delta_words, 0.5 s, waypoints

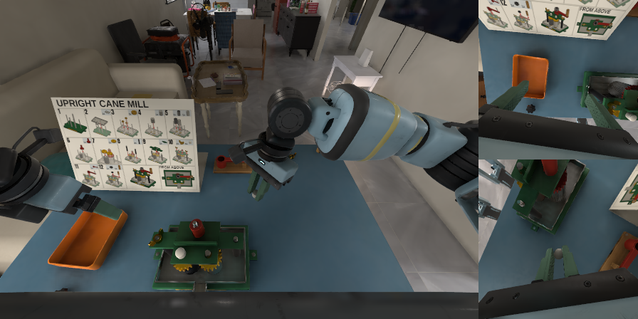R 41 364 221, -20 96 -17, -66 0 75, 17. L -311 329 160, 2 99 16, 98 1 -18, 110. Base. Head 0 48. Camera 514, 0 74 67, 100 0 0

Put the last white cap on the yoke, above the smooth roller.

R left 72 up 34 near 94 ccw 33 close 17 L right 0 B500500500
